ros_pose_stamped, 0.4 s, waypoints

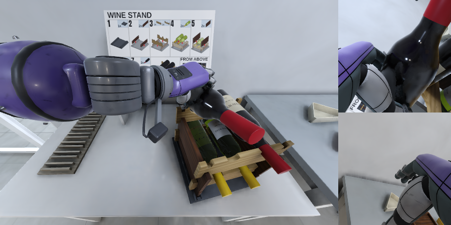R 388 -441 396, 32 -22 -92, 76 -52 39, 96, tips 15 -12 123, 21 106 124, 4 106 125, -13 107 122. L 439 -78 329, 52 -33 -79, -34 77 -54, 66, tips 18 -5 124, 21 -86 125, 4 -86 125, -13 -84 122. Base. Head 0 43. Camera 172 0 513, 73 0 -68, 0 -100 0
right_pose: {position: {x: 0.3879, y: -0.4409, z: 0.3955}, orientation: {x: 0.867, y: 0.458, z: 0.092, w: 0.174}}
right_gripper: {position: 0.0960}
right_thumb: {thumb_x: 0.0150, thumb_y: -0.0120, thumb_z: 0.1231}
right_index: {index_x: 0.0211, index_y: 0.1056, index_z: 0.1242}
right_middle: {middle_x: 0.0040, middle_y: 0.1063, middle_z: 0.1253}
right_ring: {ring_x: -0.0125, ring_y: 0.1067, ring_z: 0.1216}
left_pose: {position: {x: 0.4394, y: -0.0776, z: 0.3295}, orientation: {x: -0.244, y: 0.914, z: -0.238, w: 0.221}}
left_gripper: {position: 0.0659}
left_thumb: {thumb_x: 0.0180, thumb_y: -0.0052, thumb_z: 0.1242}
left_index: {index_x: 0.0210, index_y: -0.0858, index_z: 0.1251}
left_middle: {middle_x: 0.0037, middle_y: -0.0864, middle_z: 0.1251}
left_ring: {ring_x: -0.0125, ring_y: -0.0840, ring_z: 0.1219}
base: {forward: 0.0000, left: 0.0000, turn_left: 0.000}
head: {pan: 0.001, tilt: 0.751}

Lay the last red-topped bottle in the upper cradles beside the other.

right_pose: {position: {x: 0.3877, y: -0.4407, z: 0.3956}, orientation: {x: 0.867, y: 0.459, z: 0.092, w: 0.174}}
left_pose: {position: {x: 0.4234, y: -0.1276, z: 0.3015}, orientation: {x: -0.179, y: 0.911, z: -0.219, w: 0.301}}
left_gripper: {position: 0.0509}
left_thumb: {thumb_x: 0.0160, thumb_y: -0.0472, thumb_z: 0.1152}
left_index: {index_x: 0.0203, index_y: -0.0619, index_z: 0.1219}
left_middle: {middle_x: 0.0039, middle_y: -0.0756, middle_z: 0.1232}
left_ring: {ring_x: -0.0128, ring_y: -0.0811, ring_z: 0.1215}
base: {forward: 0.0000, left: 0.0002, turn_left: 0.000}
